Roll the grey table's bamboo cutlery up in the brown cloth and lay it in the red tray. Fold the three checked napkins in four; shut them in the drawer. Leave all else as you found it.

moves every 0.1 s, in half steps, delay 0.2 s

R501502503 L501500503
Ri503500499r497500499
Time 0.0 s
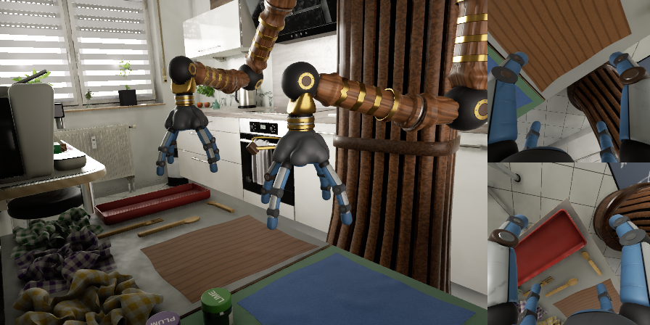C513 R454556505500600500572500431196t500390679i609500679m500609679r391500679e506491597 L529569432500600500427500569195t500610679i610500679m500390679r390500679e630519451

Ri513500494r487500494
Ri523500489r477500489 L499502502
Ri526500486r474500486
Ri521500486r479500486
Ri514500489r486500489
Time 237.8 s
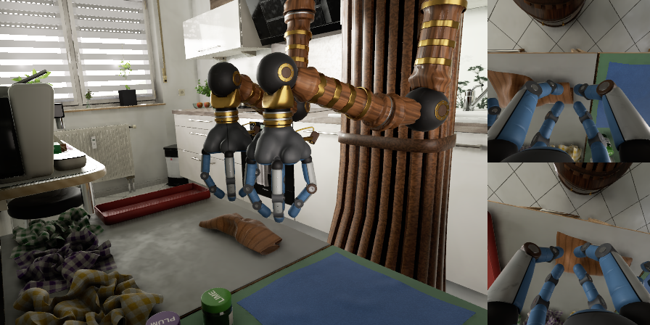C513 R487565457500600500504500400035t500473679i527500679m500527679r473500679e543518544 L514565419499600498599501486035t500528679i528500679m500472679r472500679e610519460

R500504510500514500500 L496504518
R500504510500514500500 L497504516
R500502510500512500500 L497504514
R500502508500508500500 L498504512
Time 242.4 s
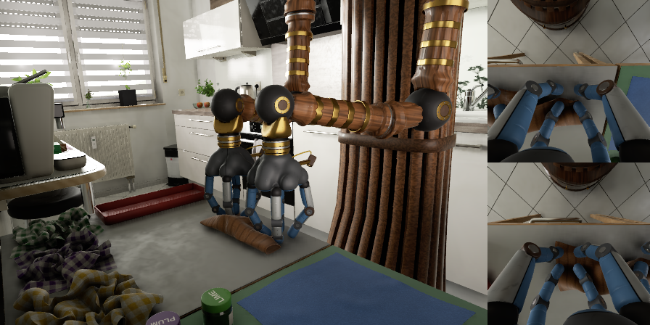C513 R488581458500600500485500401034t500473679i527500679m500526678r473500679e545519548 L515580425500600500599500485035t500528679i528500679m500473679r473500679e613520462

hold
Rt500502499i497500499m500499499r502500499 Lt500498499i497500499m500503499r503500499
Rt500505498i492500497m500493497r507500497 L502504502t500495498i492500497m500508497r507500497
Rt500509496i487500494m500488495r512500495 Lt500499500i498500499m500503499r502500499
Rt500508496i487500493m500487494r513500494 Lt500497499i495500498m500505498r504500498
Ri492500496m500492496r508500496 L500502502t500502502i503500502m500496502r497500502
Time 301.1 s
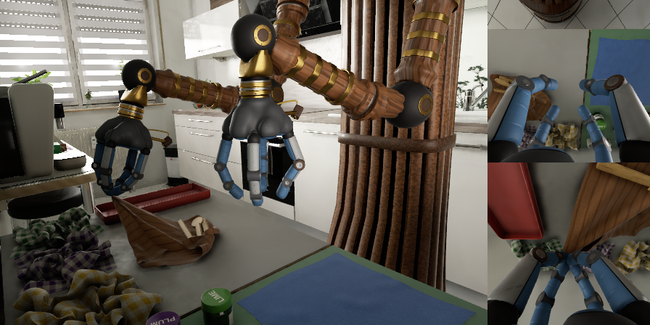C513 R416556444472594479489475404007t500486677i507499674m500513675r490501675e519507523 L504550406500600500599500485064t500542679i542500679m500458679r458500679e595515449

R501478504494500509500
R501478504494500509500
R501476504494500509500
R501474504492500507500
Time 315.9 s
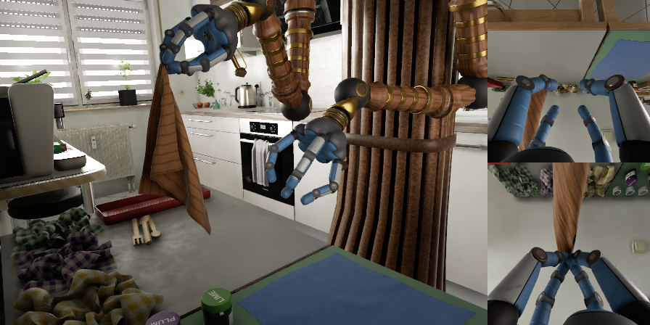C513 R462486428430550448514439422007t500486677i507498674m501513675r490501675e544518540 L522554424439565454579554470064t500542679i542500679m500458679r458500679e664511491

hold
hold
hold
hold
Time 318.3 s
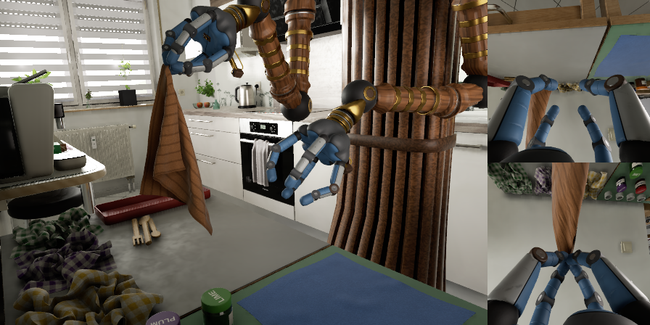C513 R463486429438550440524439425007t500486677i507498674m501513675r490501675e545518544 L521554423434563460575555463064t500542679i542500679m500458679r458500679e667510489

R502502509500482500500 L498498500499514504500
R502502511498480500500 L498500500500514502500
R502500511498480500500 L498500498500514502500
R502500511500480500500 L498498498497512503500
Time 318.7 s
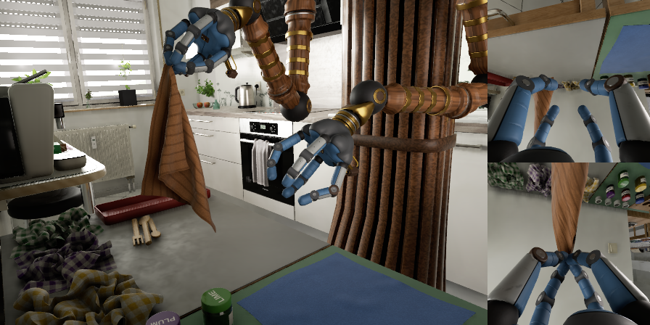C513 R464486430447550431534439429007t500486677i507498674m501513675r490501675e545519547 L521553423428561467569556455064t500542679i542500679m500458679r458500679e670510484

R502502509500480500500 L500498500497512503500
R502502509500480500500 L500500500500514502500
R502502509500480500500 L498500498500514502500
R502500509500480500500 L497498497499514504500
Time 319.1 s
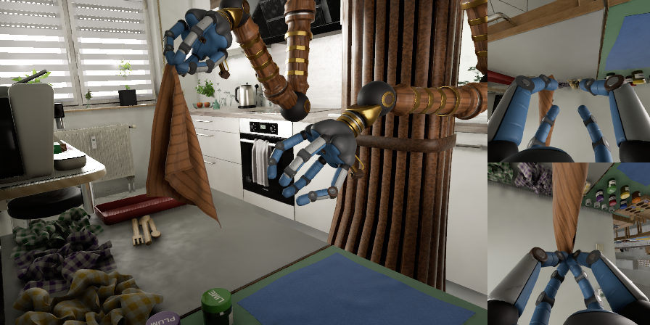C513 R465486431458550424545439435007t500486677i507498674m501513675r490501675e544519549 L520553422424560474563557447064t500542679i542500679m500458679r458500679e672509479

R500500508500480500500 L498498498499514504500
R500502508500480500500 L498500500498514502500
R500500508498482500500 L498500500498514502500
R501500506498482500500 L498498498500514502500
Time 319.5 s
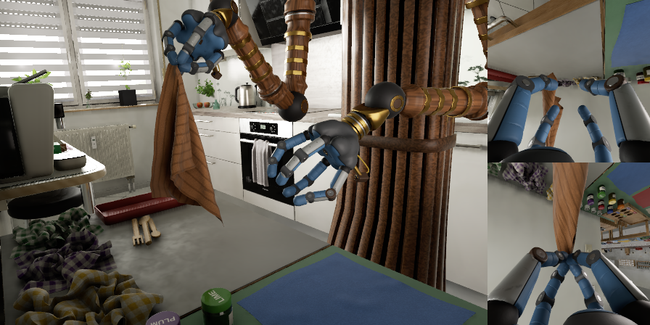C513 R466486432470550419554439442007t500486677i507498674m501513675r490502675e542519549 L519552421420558482555558440064t500542679i542500679m500458679r458500679e674509472

R501502506500480500500 L498498498500514502500
R501500506500480500500 L496498499500516502500
R500500508500480498500 L496498499500516502500
R500502508500480498500 L496498499500514502500
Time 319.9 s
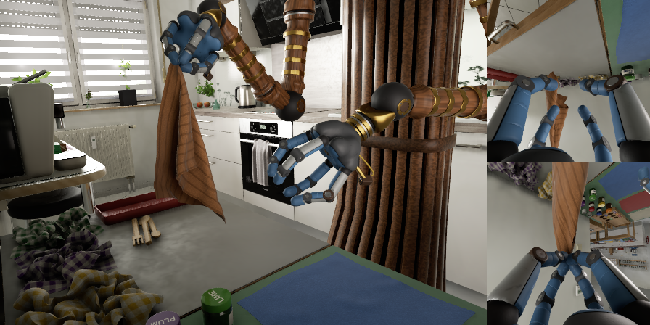C513 R466486433484550415563439453007t500486677i507498674m501513675r490502675e539518547 L518552420418556493546559433064t500542679i542500679m500458679r458500679e676509462

R501500506500480500500 L496498499500514502500
R498500508500482500500 L496498501500514502500
R498502508500482500500 L496498501500516502500
R499502506500480500500 L496498499500516502500
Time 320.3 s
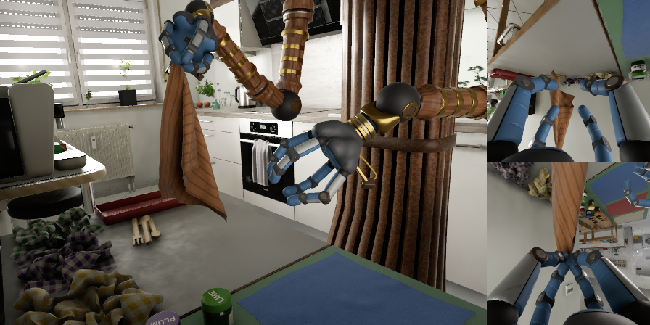C513 R467486434497550413569439462007t500486677i506498674m501513675r490502675e535517544 L517551420417555502538559429064t500542679i542500679m500458679r458500679e675508455

R499502506500480500500 L494498499500514502500
R501500506500480500500 L494498501500514502500
R501500506500480500500 L496498501500514502500
R499500506500480500500 L496498501500514502500
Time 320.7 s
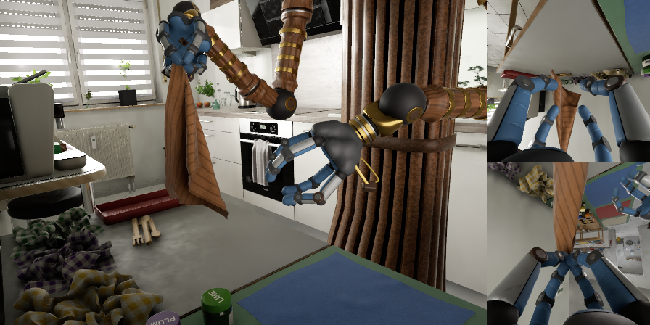C513 R467486434509550414574439472007t500486677i506498674m501513675r490502675e531516541 L516551419417554511529560425064t500542679i542500679m500458679r458500679e674508450

R499500504500482498500 L494498501500514500500
R499500504500486498500 L496498501500512500500
R499500506500490500500 L498500502500508502500
R501500506500492500500 L500500502500506502500
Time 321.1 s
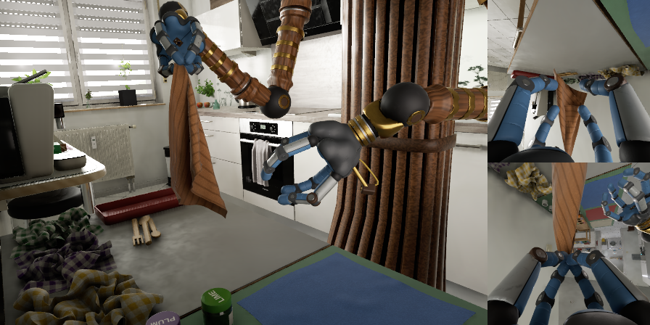C513 R467486434521550416577438483007t500486677i506498674m501513675r490502675e526514538 L515550419418554520521560423064t500542679i542500679m500458679r458500679e672508444

R501500504
hold
hold
hold
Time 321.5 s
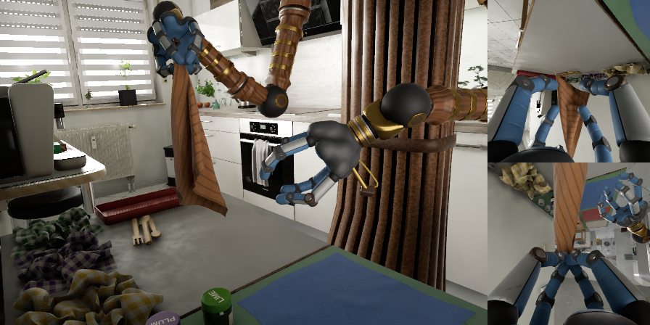C513 R467486435525550417578439486007t500486677i506498674m501513675r490502675e524513536 L514550419418553523517560422064t500542679i542500679m500458679r458500679e671508443

L500500502
hold
hold
hold
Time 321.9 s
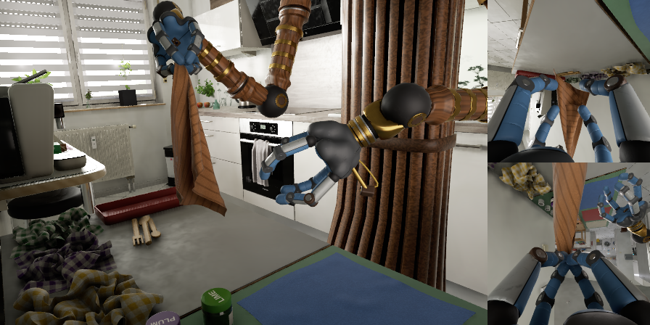C513 R467486435525550417578438486007t500486677i506498674m501513675r490502675e524513536 L514550419418553523517560422064t500542679i542500679m500458679r458500679e670508443

hold
hold
hold
hold
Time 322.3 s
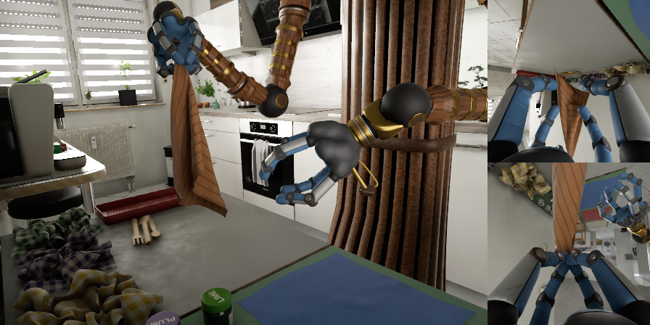C513 R467486435525550417578438486007t500486677i506498674m501513675r490502675e524513536 L514550419418553523517560422064t500542679i542500679m500458679r458500679e670508443

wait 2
Le476516517
Le468522534
Le465522538
L501502504e464520535
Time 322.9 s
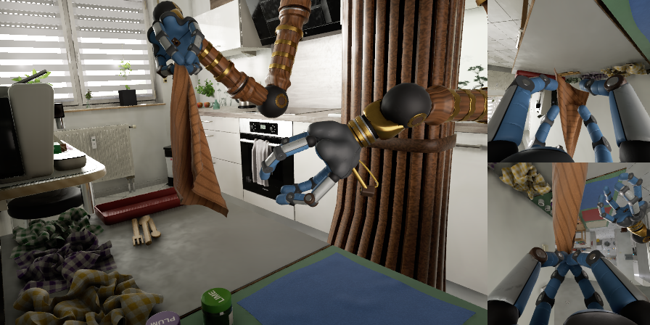C513 R467486435525550417578438486007t500486677i506498674m501513675r490502675e524513536 L514550419418553523517560422064t500542679i542500679m500458679r458500679e670509444

Le462518533
Le460518532
Le461518531
Le461516529
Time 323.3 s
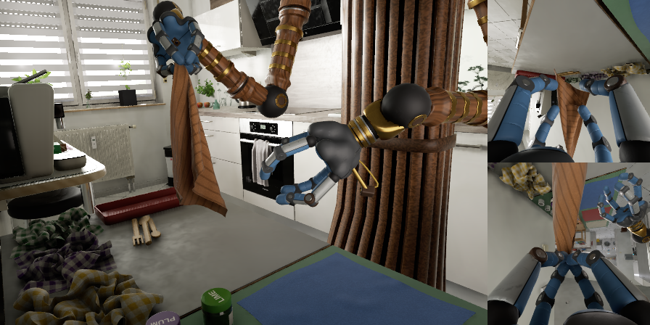C513 R467486435525550417578438486007t500486677i506498674m501513675r490502675e524513536 L515550419418553523517560422064t500542679i542500679m500458679r458500679e666512453

Le460516526
Le460514524
Le461514522
Le461512522
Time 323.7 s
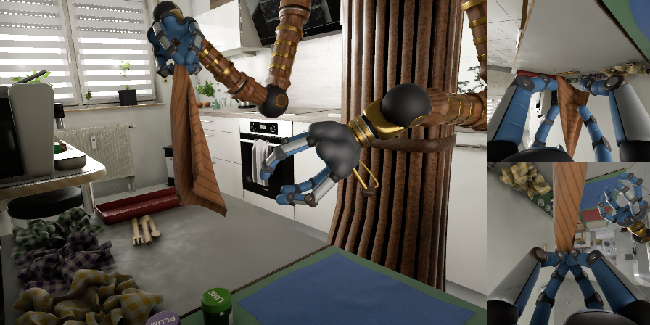C513 R467486435525550417578438486007t500486677i506498674m501513675r490502675e524513536 L514550419418553523517560422064t500542679i542500679m500458679r458500679e662514460

Le461512520
Le461512518
Le462512516
Le460510516
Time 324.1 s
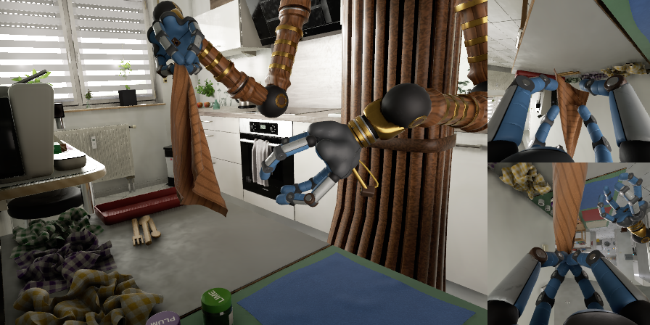C513 R467486435525550417578438486007t500486677i506498674m501513675r490502675e524513536 L515550419418553523517560422064t500542679i542500679m500458679r458500679e657516467

Le460508514
Le463508513
Le463508511
Le463508509
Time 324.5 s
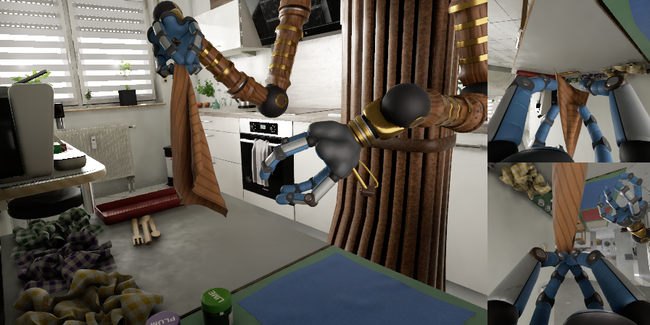C513 R467486435525550417578438486007t500486677i506498674m501513675r490502675e524513536 L515550419418553523517560422064t500542679i542500679m500458679r458500679e654517471

Le464508507
Le464508507
Le464508505
Le466506505
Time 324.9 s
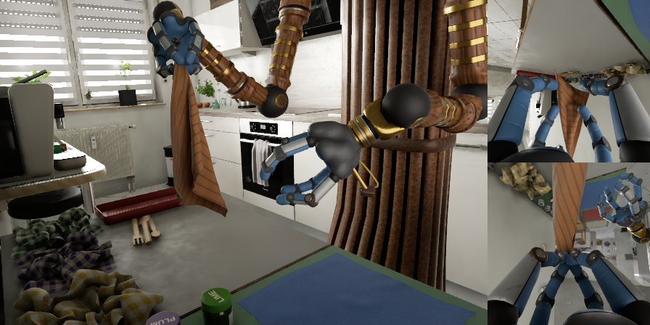C513 R467486435525550417578438486007t500486677i506498674m501513675r490502675e524513536 L515550419418553523517560422064t500542679i542500679m500458679r458500679e651517475

Le467506503
Le467506503
Le467506501
Le467504501
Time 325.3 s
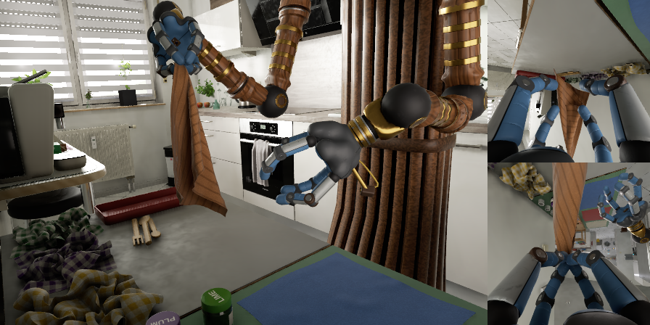C513 R467486435525550417578438486007t500486677i506498674m501513675r490502675e524513536 L515550419418553523517560422064t500542679i542500679m500458679r458500679e647518479

hold
Le470504498
Le465506503
Le467504499
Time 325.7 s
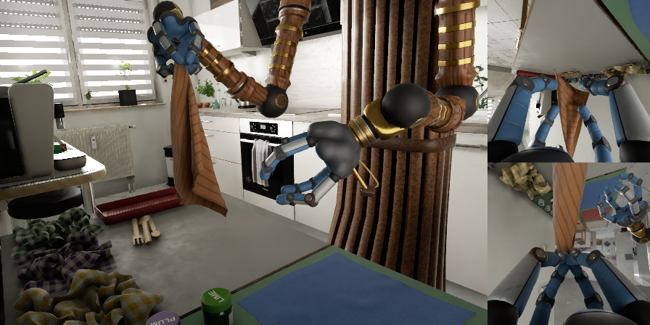C513 R467486435525550417578438486007t500486677i506498674m501513675r490502675e524513536 L515550419418553523517560422064t500542679i542500679m500458679r458500679e644518482

Le470504496
Le470504496
Le470504496
Le470504496
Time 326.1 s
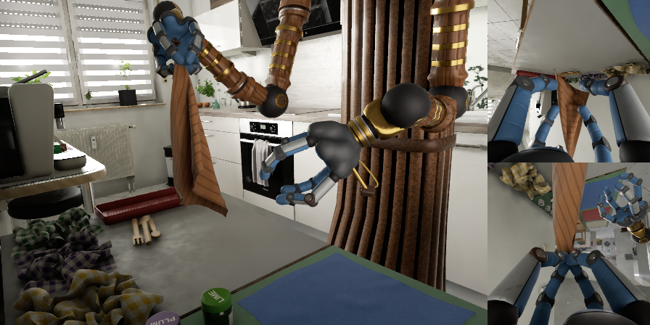C513 R467486435525550417578438486007t500486677i506498674m501513675r490502675e524513536 L515550419418553523517560422064t500542679i542500679m500458679r458500679e639518486

Le473504494
Le473504494
Le473502494
Le473502492
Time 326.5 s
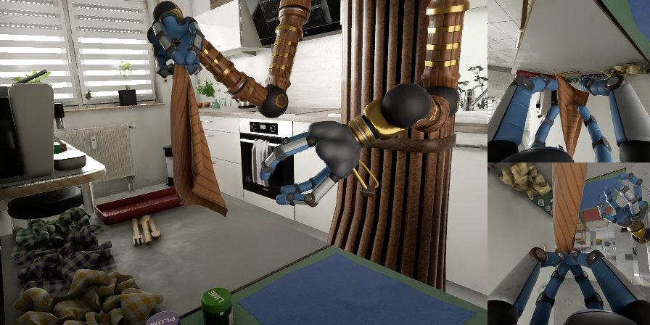C513 R467486435525550417578438486007t500486677i506498674m501513675r490502675e524513536 L515550419418553523517560422064t500542679i542500679m500458679r458500679e635518489

Le473502492
Le473504492
Le473504492
Le473502492
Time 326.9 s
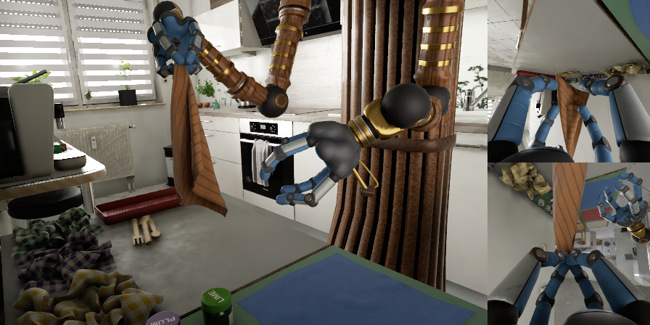C513 R467486435525550417578438486007t500486677i506498674m501513675r490502675e524513536 L515550419418553523517560422064t500542679i542500679m500458679r458500679e631517492

Le473502490
Le473502490
Le473502492
Le473502492
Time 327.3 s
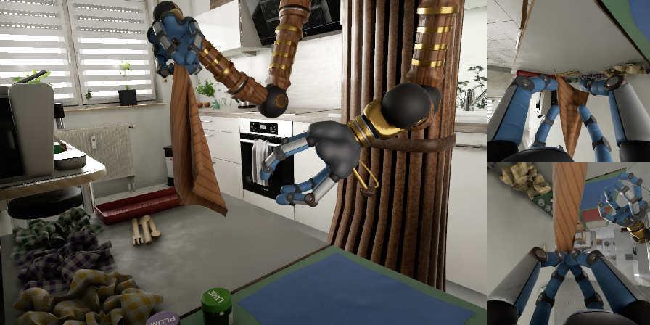C513 R467486435525550417578438486007t500486677i506498674m501513675r490502675e524513536 L515550419418553523517560422064t500542679i542500679m500458679r458500679e626517495

L500500502t500496500i496500500m500504500r504500500e476504487
R503500505 L500498500500502500500t500494500i495500500m500505500r505500500e485506472
R505500507498498500500 L499498496500506500500m500505500
R507500508498496500500 L498500491500510500500t500495500i495500500m500506500r505500500
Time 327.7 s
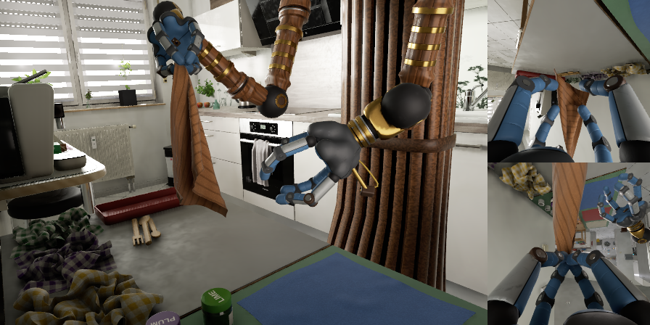C513 R467486435525550417578438486007t500486677i506498674m501513675r490502675e524513536 L514550419418553523517560422060t500540679i540500679m500460679r460500679e621516498

R507502508500494500500 L498500489500510502500t500496500i495500500m500505500r505500500
R508500510500494500500 L497498487500512502500t500498499i498500499m500503499r502500499
R510500512500494500500 L495498487502514502500t500494498i493500497m500508497r507500497
R510500512500492500500 L493498486500516502500t500499500i499500500m500501500r501500500
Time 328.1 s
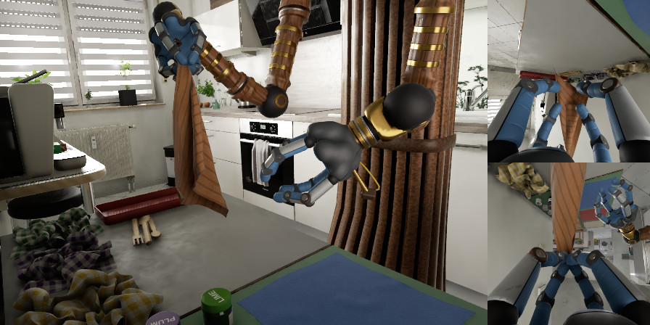C513 R469486436528550418578438489007t500486677i506498674m501513675r490502675e524513536 L514549416420552529511560421048t500533679i535500679m500466679r466500679e621517492

R508500510500492500500e492494482 L494500489500516500500t500501501i500500501
R508500510500492500500e494494482 L493498486500514500500
R510502510500492500500 L493498486500514502500
R508502510500494500500 L492498490502514502500
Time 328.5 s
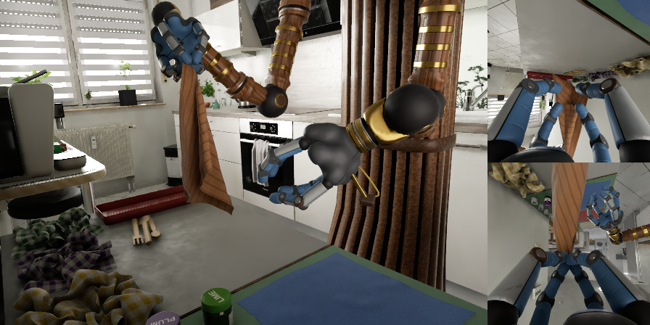C513 R471486438533550420579439494007t500486677i506498674m501513675r490502675e523513535 L512549413424552539500561421045t500533679i533500678m500468679r467500678e621520476

R508500510498494500500 L492498490502516502500
R508500510498492500500 L490500490500516502500
R508500510500494500500 L490500490500514500500
R508500510500494500500 L488500491502514500500
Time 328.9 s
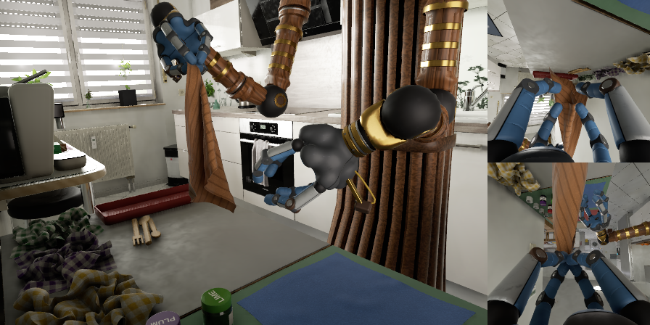C513 R473486439536550421579439497007t500486677i506498674m501513675r490502675e523513536 L510549410428550547491561421045t500533679i533500679m500468679r467500678e620520467

R508500510 L488498491502514502500
R507500508500496500500 L488498491502514502500
R509502508500494500500 L487500493502514502500
R508502510 L485500495502514502500
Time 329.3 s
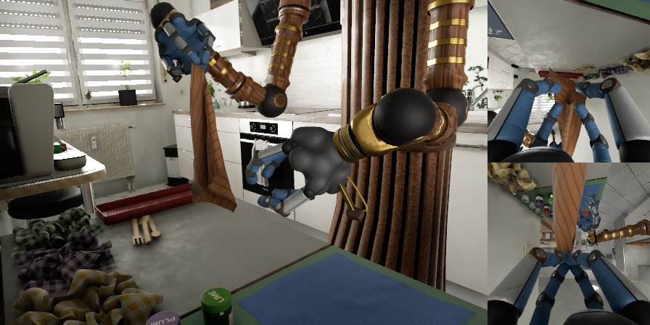C513 R475486440539550422579439500007t500486677i506498674m501513675r490502675e523513536 L508548408433549556482562424045t500533679i533500679m500468679r467500678e619520455

R506500509500496500500 L485500495502514502500e492484421
R506500509500494500500 L485498495502514502500
R507500508 L485500495502514502500
R507500508498496500500 L482500498502514502500
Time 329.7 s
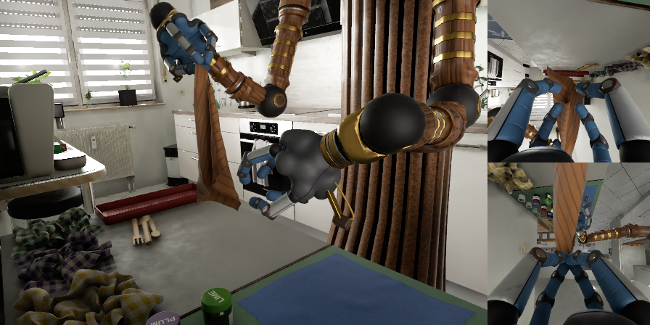C513 R476486442542550424579439503007t500486677i506498674m501513675r490502675e523513536 L504548406439547564472563427045t500533679i533500679m500468679r467500678e618518443

R507500508498494500500 L482500498502514502500
R505502507500496500500 L484500499500512502500
R505502507 L485500501500510502500
R505500507500498500500 L489498502502506500500
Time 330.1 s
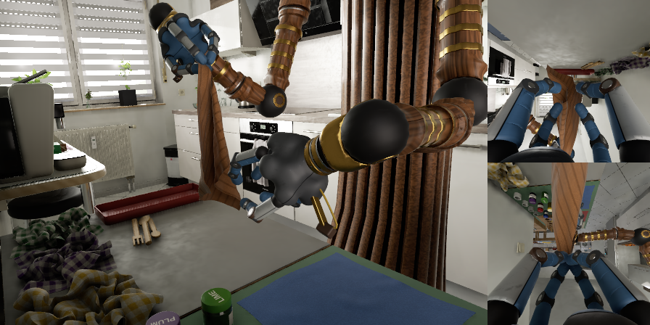C513 R478486442544550425579439506007t500486677i506498674m501513675r490502675e522512536 L500548405446545571463563432045t500533679i533500679m500468679r467500678e615514431

L493498503500504500500
hold
hold
hold
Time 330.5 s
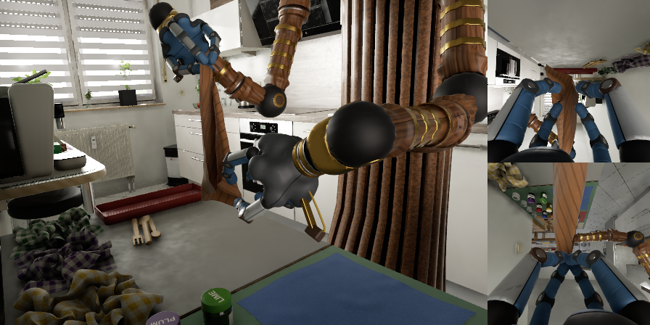C513 R478486443545550426579439507007t500486677i506498674m501513675r490502675e522512536 L498548404449544574460563434045t500533679i533500679m500468679r467500678e612512425

hold
hold
L503500505
hold
hold
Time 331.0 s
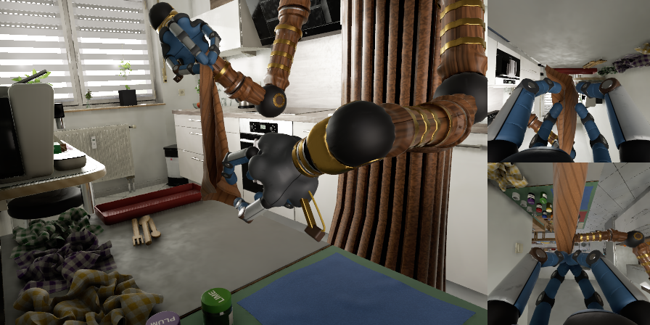C513 R478486443545550426579439507007t500486677i506498674m501513675r490502675e522512536 L498548405449544574460563434045t500533679i533500679m500468679r467500678e612512425

hold
L501502504
hold
hold
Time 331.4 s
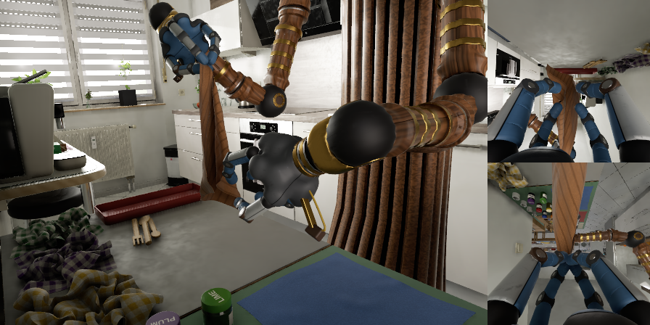C513 R478486443545550426579439507007t500486677i506498674m501513675r490502675e522512536 L498548405449544574460563434045t500533679i533500679m500468679r467500678e612512426

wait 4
L497500505
L492500509500502500500
L487500512
L481500512500502500500
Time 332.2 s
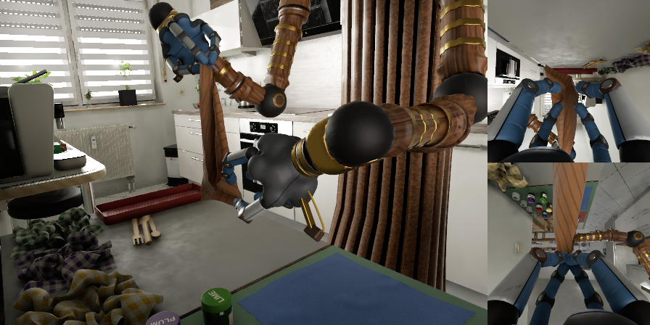C513 R478486443545550426579439507007t500486677i506498674m501513675r490502675e522512536 L498548405449544574460563434045t500533679i533500679m500468679r467500678e612512425

L479500514500504502500
L476500515500504502500
L476502517500502500500
L478502518500502500500
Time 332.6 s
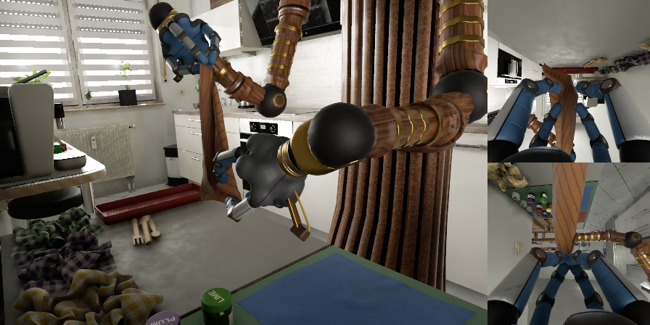C513 R478486443545550426579439507007t500486677i506498674m501513675r490502675e522512536 L492548408451544575457563435045t500533679i533500679m500468679r467500678e609510423

L479500520500504500500
L479500522
L480502524500502500500
L483504523
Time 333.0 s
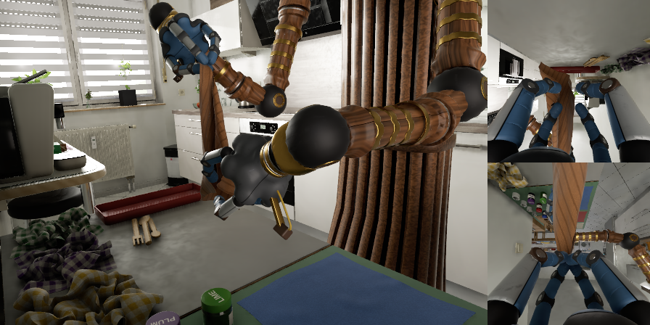C513 R478486443545550426579439507007t500486677i506498674m501513675r490502675e522512536 L488548411453544577456563437045t500533679i533500679m500468679r467500678e606509421

L483504523
L484504525
L484506525
L486508528
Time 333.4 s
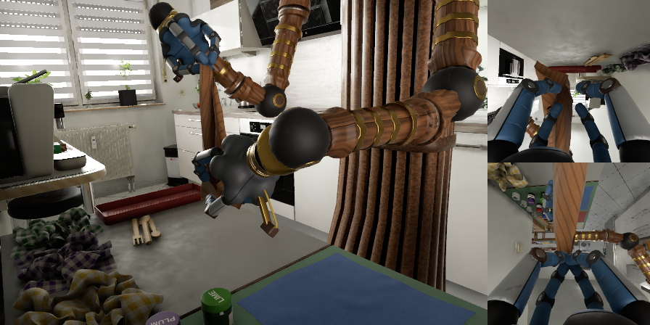C513 R478486443545550426579439507007t500486677i506498674m501513675r490502675e522512536 L483549416453544577455564437045t500533679i533500679m500468679r467500678e603509422

L488508526
L489506522
L492504517
L497504514
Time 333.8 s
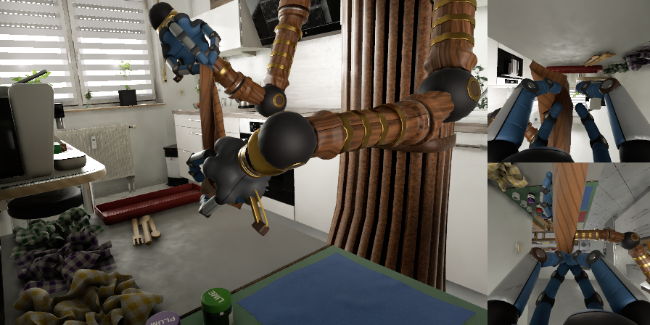C513 R478486443545550426579439507007t500486677i506498674m501513675r490502675e522512536 L479551421453544577455564437045t500533679i533500679m500468679r467500678e602509423

hold
hold
hold
L501500504
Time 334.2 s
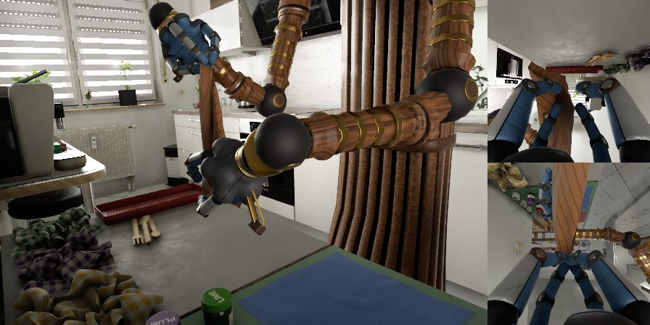C513 R478486443545550426579439507007t500486677i506498674m501513675r490502675e522512536 L479551422453544577455564437045t500533679i533500679m500468679r467500678e602509424

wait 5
Lt500499500m500501500
Lt500496498i495500498m500506498r505500498
Lt500498500i498500500m500502500r501500500
Lt500498499i497500499m500503499r502500499
